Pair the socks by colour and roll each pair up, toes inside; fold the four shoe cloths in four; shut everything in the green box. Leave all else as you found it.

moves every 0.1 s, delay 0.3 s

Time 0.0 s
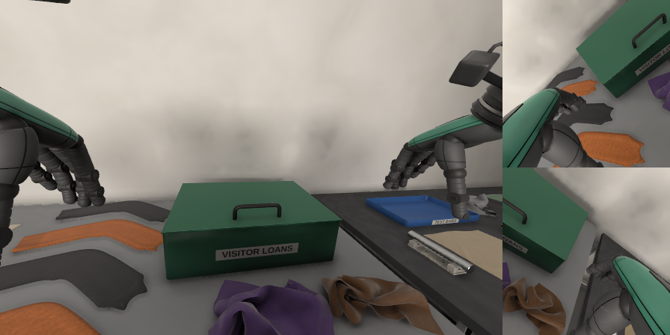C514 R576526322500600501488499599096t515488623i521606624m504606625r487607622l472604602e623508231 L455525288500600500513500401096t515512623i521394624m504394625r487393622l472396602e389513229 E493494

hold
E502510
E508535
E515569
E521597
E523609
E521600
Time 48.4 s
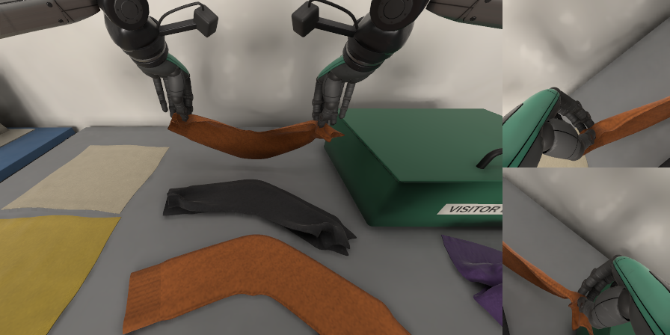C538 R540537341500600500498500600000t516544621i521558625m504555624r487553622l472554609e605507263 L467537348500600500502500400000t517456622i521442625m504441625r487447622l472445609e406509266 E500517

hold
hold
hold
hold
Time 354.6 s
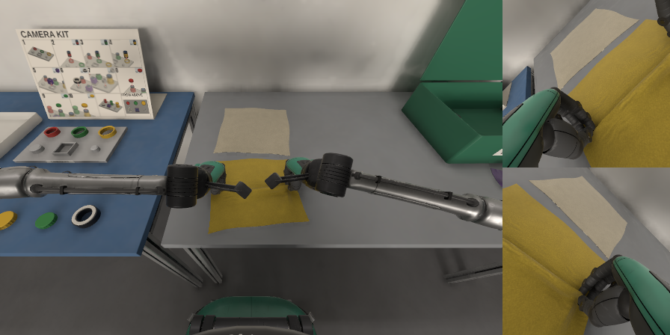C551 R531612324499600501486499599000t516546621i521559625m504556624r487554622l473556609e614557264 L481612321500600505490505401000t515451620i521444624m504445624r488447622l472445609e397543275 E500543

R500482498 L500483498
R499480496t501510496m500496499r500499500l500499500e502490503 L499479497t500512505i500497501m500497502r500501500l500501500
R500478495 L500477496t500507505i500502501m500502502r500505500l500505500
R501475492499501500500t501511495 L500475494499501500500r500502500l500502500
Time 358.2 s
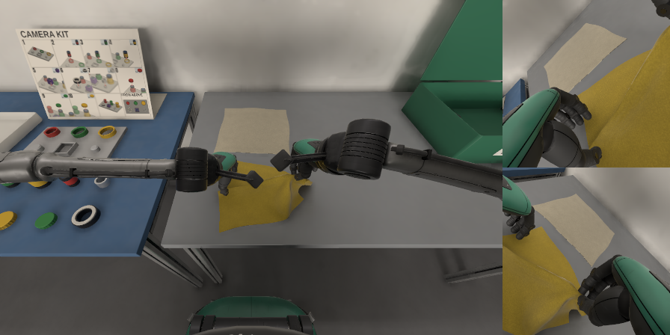C551 R532590317500600501485499599000t517546621i521558625m504554624r488552622l473554609e617549265 L488606323500600503482503402043t515482624i521424625m504424625r487424622l472421609e401541279 E500543

L500505500
hold
Lt501500500
hold
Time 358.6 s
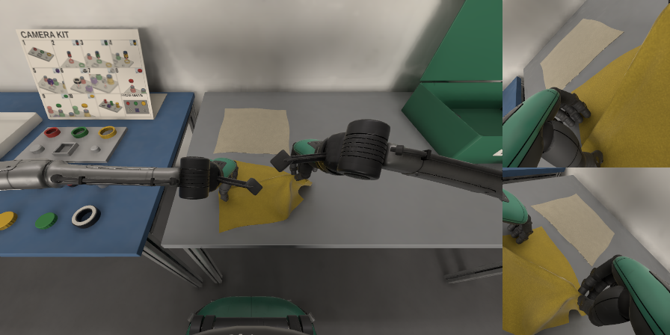C551 R532590317500600501485499599000t517546621i521558625m504554624r488552622l473554609e617549265 L488611323501600503482503402052t514487624i521420625m503420625r487420622l472417609e401544279 E500543

hold
L500502500499500500500t502499501i500501500m501501500r500501500l500501500
L500502500498500500500t501497501i500503500m501503500r500503500l500502500
Lt501494500m500502500r500506500l500506500
Lt502482497i499508499m500505499l500506500
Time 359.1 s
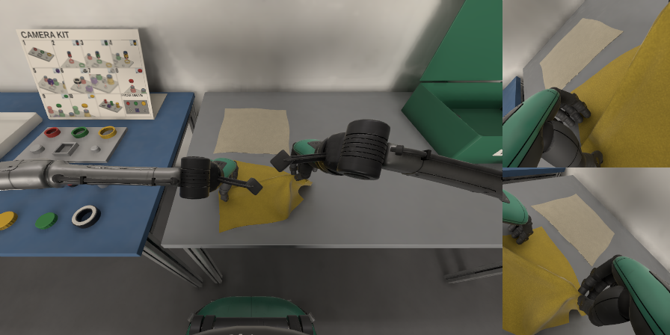C551 R532590317500600501485499599000t517546621i521558625m504554624r488552622l473554609e617549265 L488611323500600502482502402051t514487624i521420625m504420625r487420622l472418609e401544279 E500543

Lt503472494i499514498m500507499r500505500l500505500
Lt502477495m500508499r500504500l500504500
Lt500492498i500507499r500506500l500506500
Lt499503501i500502500m500504500r500507500l500507500
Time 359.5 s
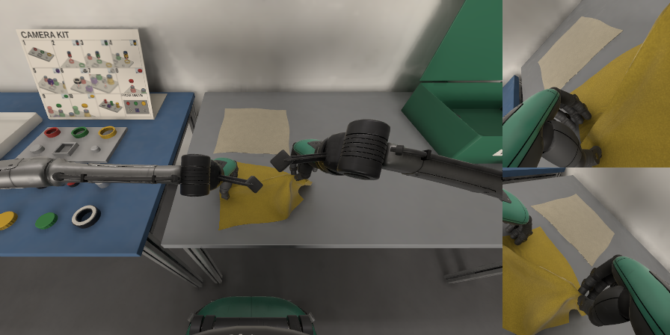C551 R532590317500600501485499599000t517546621i521558625m504554624r488552622l473554609e617549265 L488612323500600501482501402036t515476623i521426625m504424625r487425622l472424609e401544279 E500543

Lt499506503i500499501r500505500l500505500
Lt499510503i500496501m500499501r500499500l500499500
Lt499514503i501492501m500495501r500493500l500493500
Lt499514502i501491501m500494501r500492500l500492500
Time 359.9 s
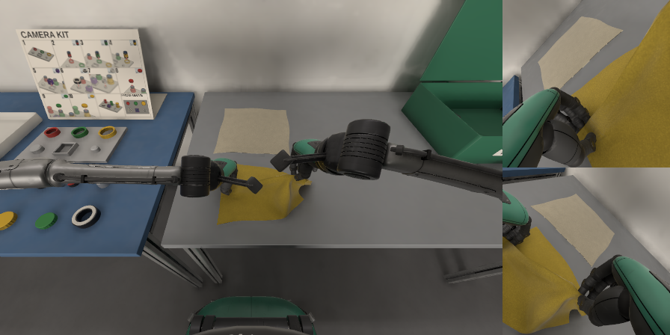C551 R532590317500600501485499599000t517546621i521558625m504554624r488552622l473554609e617549265 L488612323500600501482501402015t516463621i520436624m504431624r487432622l472431610e402544279 E500543

Lt500513501i501492501m500494501
Lt500511501i500495501m500496501
Lt500509501
hold
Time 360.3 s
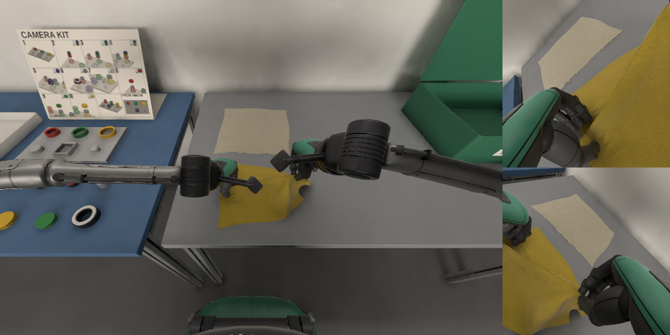C551 R532590317500600501485499599000t517546621i521558625m504554624r488552622l473554609e617549265 L488612323501600501482501402033t515475624i521428625m504427625r487426622l472424610e401544279 E500543

Lt500499500i500501500r500504500l500504500
Lt501486498i500506499m500503499r500506500l500505500
Lt502475495i500512498m500506499
Lt503470492i499514497m500508498
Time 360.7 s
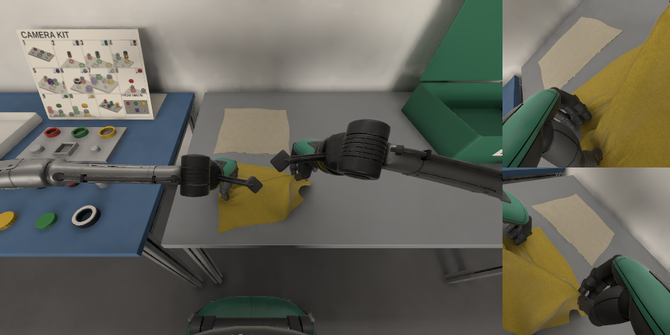C551 R532590317500600501485499599000t517546621i521558625m504554624r488552622l473554609e617549265 L488611323501600501482501402043t515483624i521425626m504425625r487426622l472424610e401544279 E500543

Lt502478493i499512497m500508499r500503500l500503500
Lt501489497i500508498m500507499r500505500l500506500
Lt499499501i500504500m500505500r500506500l501507500
Lt499502502i500503500r500505500
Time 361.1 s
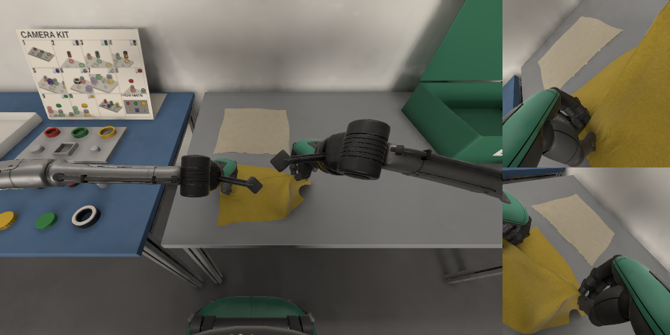C551 R532590317500600501485499599000t517546621i521558625m504554624r488552622l473554609e617549265 L488612323500600501482501402007t517457619i521438623m504431624r487431622l472428610e401544279 E500543

Lt499500501i500504500m500502501r500504500l500504500
Lt499500501m500502501r500504500l500504500
Lt500498500i500504499m500503500
Lt500493497i500507498m500504499r500503500l500503500
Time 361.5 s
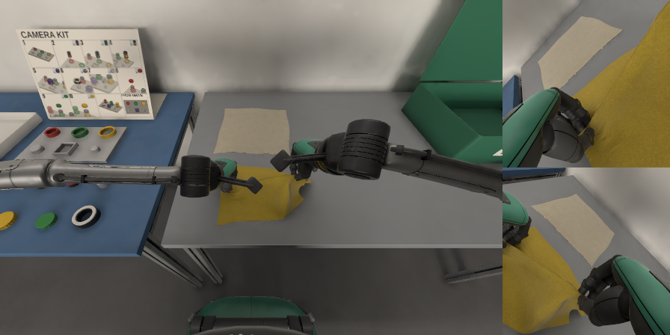C551 R532590317500600501485499599000t517546621i521558625m504554624r488552622l473554609e617549265 L488612323500600501482501402001t517455619i520441623m504437623r487437622l473435610e401544279 E500543

Lt501490496i500509497m500505499
Lt501488495i500511497m500505499r500502500l500502500
Lt501487494i499512496r500502500
Lt501486494m500504499r500502500l500502500
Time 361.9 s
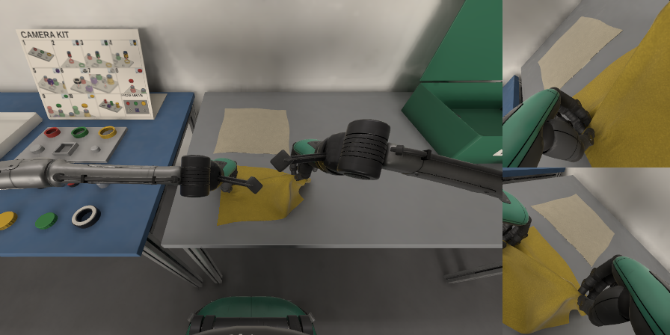C551 R532590317500600501485499599000t517546621i521558625m504554624r488552622l473554609e617549265 L488612323500600501482501402000t517455620i521441624m504441624r487442622l472440610e401544279 E500543

Lt501485493i499513495m500505498r500502500l500502500
hold
Lt501485493i499514495r500502500l500502500
Li499514495
Lt501484493
hold
Li500515495m501505499
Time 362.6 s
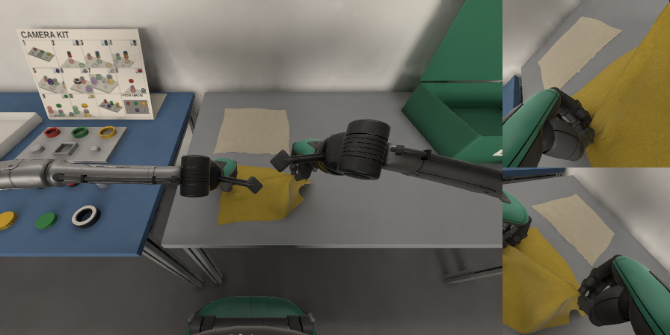C551 R532590317500600501485499599000t517546621i521558625m504554624r488552622l473554609e617549265 L488612323501600501482501402000t517454620i520441625m504443624r487445622l472443610e401544279 E500543

Lm501505498r500501500
Lt501484492l500501500
Lt501483492i499516494m500506498
Lr500501500
hold
L500498500t501482492r500501500l500501500
L500494500m501504498
L498487500i498517494m501504498r500501500
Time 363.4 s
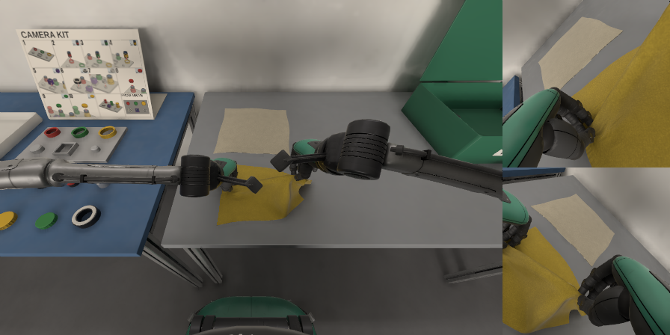C551 R532590317500600501485499599000t517546621i521558625m504554624r488552622l473554609e617549265 L488611323501600501482501402000t518454621i522441625m504446624r487447622l472445610e401544279 E500543

L497482498t501482491l500501500
L497479498m500505498
R500499499 L497477498i497518493r500501500e496487499
R501495498 L497477497499499500500l501501500
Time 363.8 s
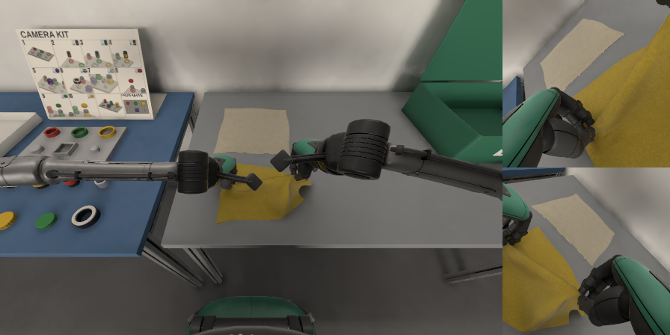C551 R532590317500600501485499599000t517546621i521558625m504554624r488552622l473554609e617549265 L487608322501600501482501402000t518453621i523441626m504446624r487448622l472446610e401543279 E500543

R501491497 L497477496t501481491
R501489496 L498477495500499500500
R501489495 L498477493500499501500
R501488495 L498477492i500519493m501505498r500501500
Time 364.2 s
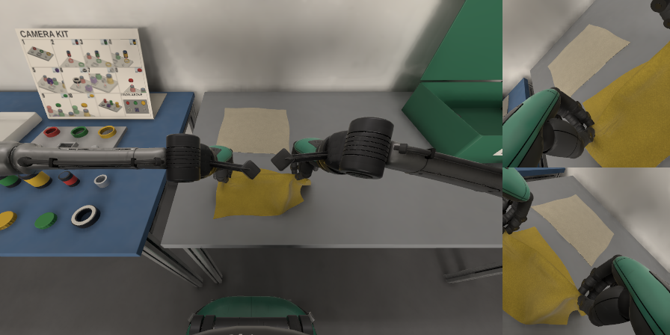C551 R532588317500600501485499599000t517546621i521558625m504554624r488552622l473554609e618549264 L486598321501600500483500401000t517454621i520441626m504447624r487449622l472447610e399538278 E500543

R501488495 L498478492500499500500l500501500
R501489496499499499500 L498479491
R501489496 L498479489499499500500t501480490e498488498
R501488496 L498480488499499500500m500505498
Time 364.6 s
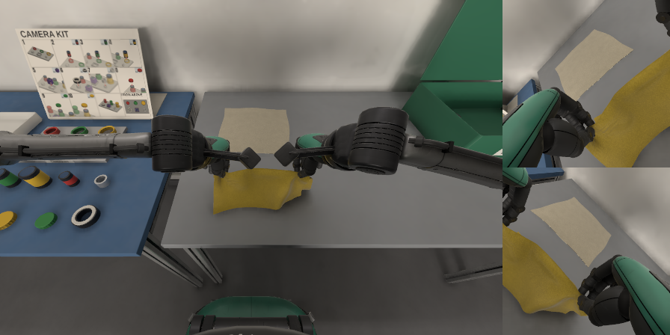C551 R532584315500600501485499599000t517546621i521558625m504554624r488552622l473554609e618547264 L485588318500600500484500401000t518453622i522441626m504446624r487449622l473447610e397534277 E500543

R502489496 L499482489500499500500t500480490
R501494497 L499489493i497519492
R500498499 L500495498r500501500
hold
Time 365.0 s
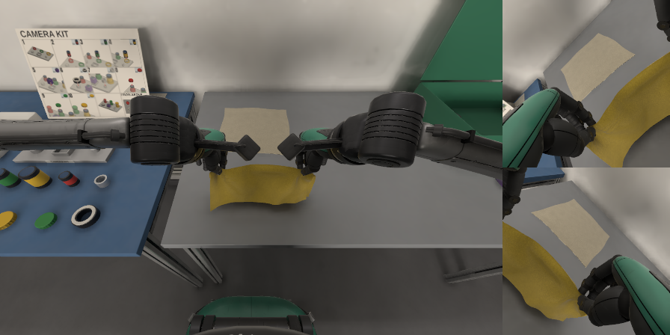C551 R533579313500600500484500599000t517546621i521558625m504554624r488552622l473554609e619545265 L484580313500600500485500401000t518453622i523441626m504448624r487450622l473448610e396530275 E500543

L500500500
hold
hold
hold
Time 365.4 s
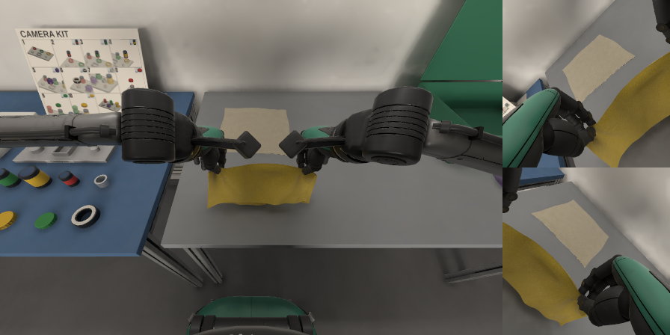C551 R533578312500600500484500599000t517546621i521558625m504554624r488552622l473554609e619545265 L484578312500600500486500401000t518453622i523441626m504448624r487451622l473448610e395529275 E500543

hold
hold
hold
hold
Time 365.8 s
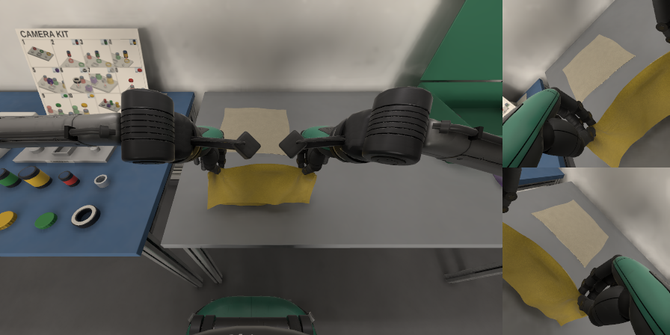C551 R533578312500600500484500599000t517546621i521558625m504554624r488552622l473554609e619545265 L484578312500600500486500401000t518453622i523441626m504448624r487451622l473448610e395529275 E500543

hold
hold
hold
hold
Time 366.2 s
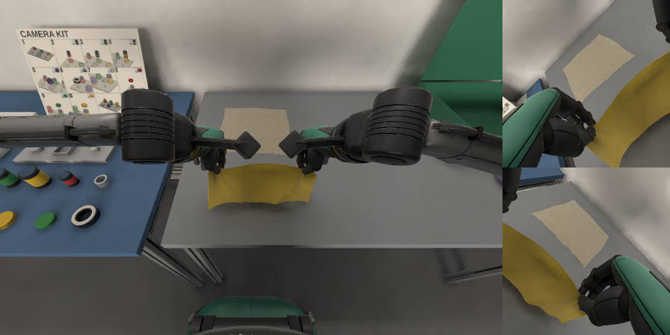C551 R533578312500600500484500599000t517546621i521558625m504554624r488552622l473554609e619545265 L484578312500600500486500401000t518453622i523441626m504448624r487451622l473448610e395529275 E500543

hold
hold
hold
hold
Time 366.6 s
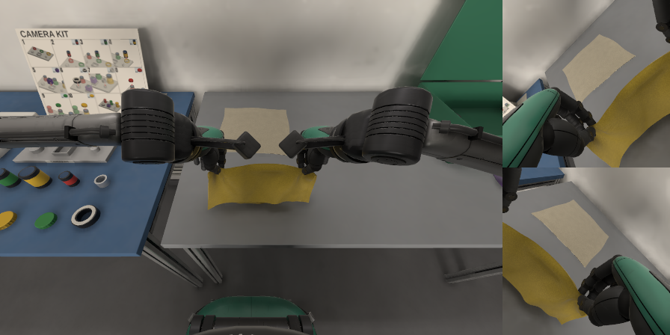C551 R533578312500600500484500599000t517546621i521558625m504554624r488552622l473554609e619545265 L484578312500600500486500401000t518453622i523441626m504448624r487451622l473448610e395529275 E500543

hold
hold
hold
hold
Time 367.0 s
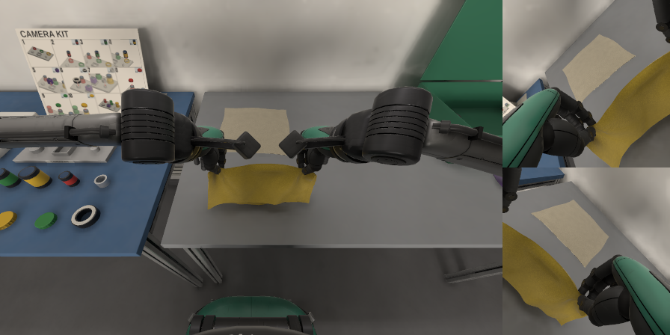C551 R533578312500600500484500599000t517546621i521558625m504554624r488552622l473554609e619545265 L484578312500600500486500401000t518453622i523441626m504448624r487451622l473448610e395529275 E500543

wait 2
R501508501497500500500 L500508501497500500500
R501516503494500500500 L499516503494500500500
R501517506493500500500 L499517506493500500500
R500515509494500501500 L499515509493500500500
R500514513494500500500 L498514513494500500500
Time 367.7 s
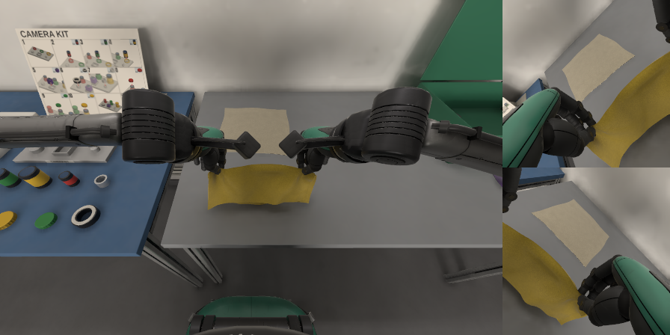C551 R533580313501600497484503599000t517546621i521558625m504554624r488552622l473554609e618546265 L484580312500600497486497401000t518453622i523441626m504448624r487451622l473448610e395530275 E500543

R501514517493500500500 L499514517494500500500
R501516521493500500500 L499516521494500500500
R501518524494500500500 L499518524494500500500e509503508
R501520525494500500500 L498520526494500500500
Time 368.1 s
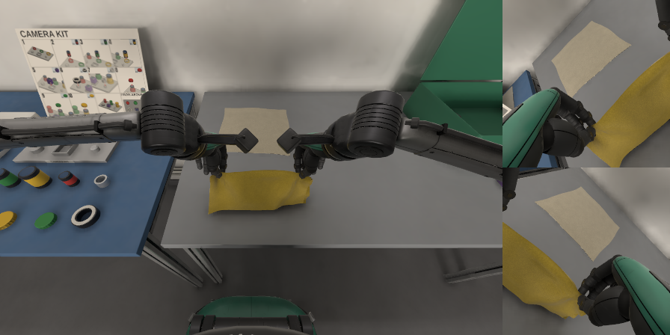C551 R533586316500599489484511598000t517546621i521558625m504554624r488552622l473554609e617547266 L484586316500599488486488402000t518453622i523441626m504448624r487451622l473448610e396532276 E500543

R501521526494501500500e488504512 L499521526494500500500
R500522525494501500500 L499522525494499500500
R500522525494500500500 L499522524494499500500
R500522522494500500500 L499522522494500500500
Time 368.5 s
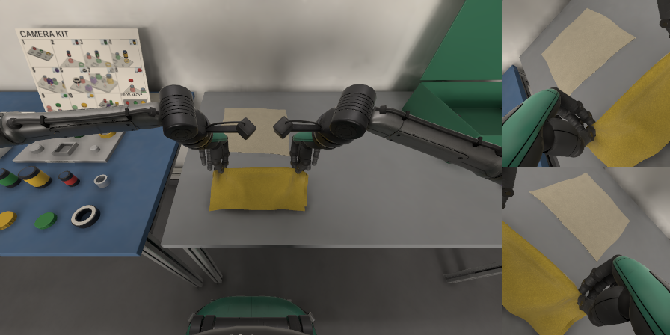C551 R534594326501598478484522596000t517546621i521558625m504554624r488552622l473554609e612550270 L483594325500598479485479403000t518453622i523441626m504448624r487451622l473448610e400534279 E500543

R501520519494500500500 L499520520494500500500
R500517516494500500500 L500516516494500500500
R500513513495500500500 L500512513495500500500
R500509510497500500500 L499508510497500500500
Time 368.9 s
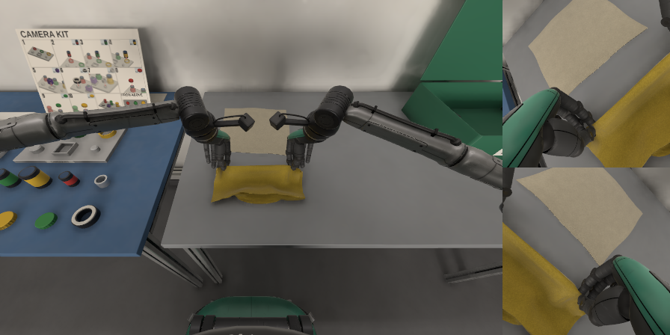C551 R534605337501594467484533593000t517546621i521559625m504554624r488552622l473554609e604554277 L483604336500595467486468406000t518453622i523441626m504448624r487451622l473448610e408539285 E500543

R500506507 L499506506
L500503503
hold
hold
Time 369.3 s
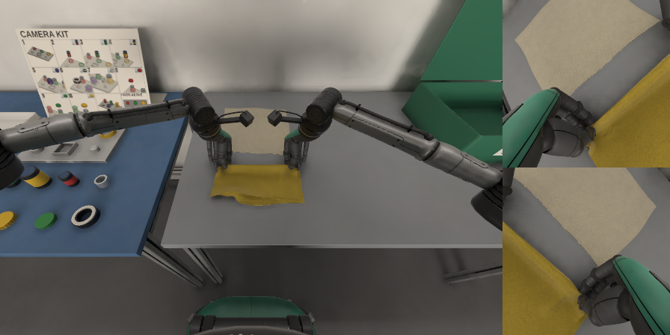C551 R534610341501592461484539591000t517546621i521559625m504554624r488552622l473554609e600555279 L483609341500592461485461409000t518453622i523441626m504448624r487451622l473448610e411541287 E500543

hold
R500498504 L499497504
R500496508 L500495508
R500496511 L500496511
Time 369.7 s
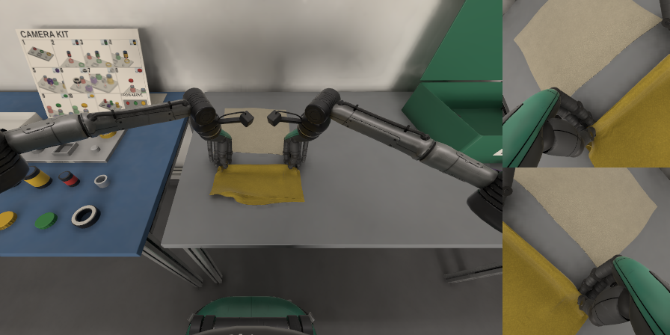C551 R534610342501592461484539591000t517546621i521559625m504554624r488552622l473554609e600555280 L483610342500592461485462409000t518453622i523441626m504448624r487451622l473448610e412541287 E500543

R501497513 L500498513
R500499513 L500499513
R500501512 L499501512e508497505
R500502509 L500502509
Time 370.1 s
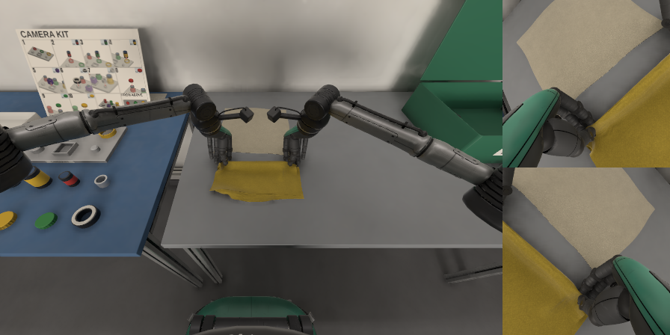C551 R534609345501592461484539591000t517546621i521559625m504554624r488552622l473554609e598555281 L483609345500592461486462409000t518453622i523441626m504448624r487451622l473448610e413541288 E500543

R500503507 L500502507
hold
L500500501
hold
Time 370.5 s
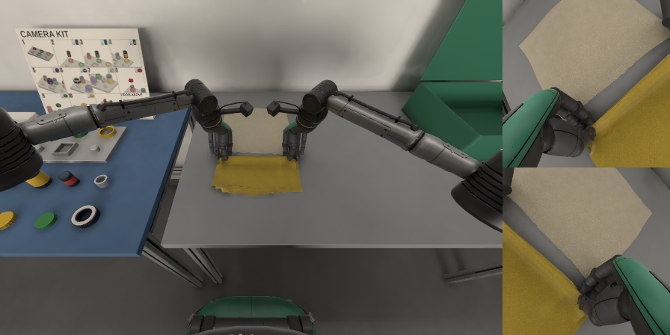C551 R534609350501592461484539591000t517546621i521559625m504554624r488552622l473554609e595555283 L483609350501592461485461409000t518453622i523441626m504448624r487451622l473448610e417540290 E500543

hold
R500490498501500500500 L500491499501500500500
R500480494503500500500 L500481499503500500500
R501473489505500500500 L500475496505500500500
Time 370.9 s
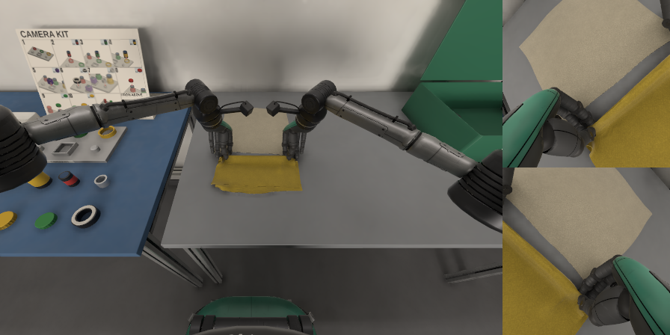C551 R534610351501592461484539591000t517546621i521559625m504554624r488552622l473554609e594555284 L483609351501592461485462409000t518453622i523441626m504448624r487451622l473448610e417540290 E500543

R500471484507500500500e519489491 L500474491507500500500
R500470480509500500500 L500474485509500500500
R500471477510500500500 L500474481510500500500
R500475475510500500500 L501477477510500500500
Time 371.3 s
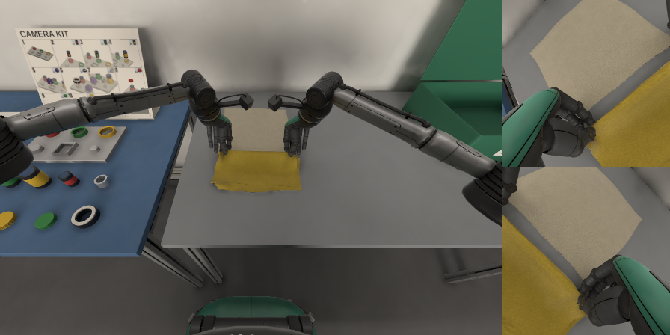C551 R534602348501594466484533593000t517546621i521559625m504554624r488552622l473554609e598553282 L483602350501594466485467407000t518453622i523441626m504448624r487451622l473448610e415538289 E500543

R499478475509500500500 L502479474510500500500
R499483478508500500500 L502484473508500500500
R499487482508500500500 L501489475507500500500e487494490
R500493490 L501495485e493495495
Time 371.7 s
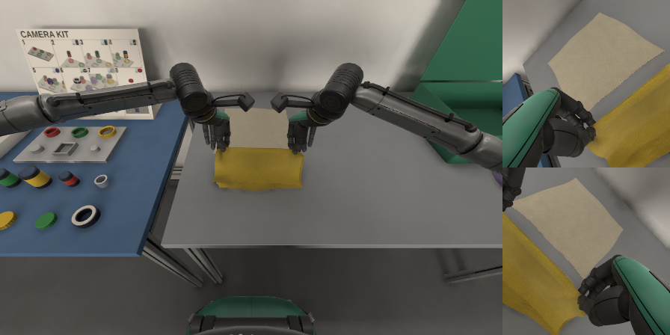C551 R534589338500599483484517597000t517546621i521559625m504554624r488552622l473554609e609549275 L483591341500599483486483402000t518453622i523441626m504448624r487451622l473448610e404533283 E500543

R500497497 L500498495501500500500
L500501500
hold
hold
